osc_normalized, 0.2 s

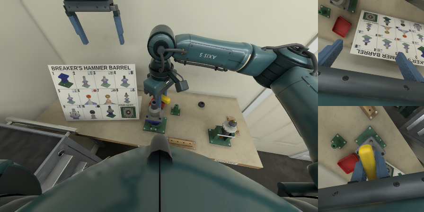R 385 -5 230, 0 0 -100, -78 62 -1, 17. L 499 184 407, 0 0 -100, 0 100 0, 110. Base. Head 0 50. Camera 106 0 539, 64 0 -77, 0 -100 0

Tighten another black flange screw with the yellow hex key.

[0.000, 0.000, -0.036, 0.000, 0.000, -0.020, 0.99, 0.000, 0.000, 0.000, 0.000, 0.000, 0.000, -1.00, 0.000, 0.000, 0.000, 0.000, 0.000]
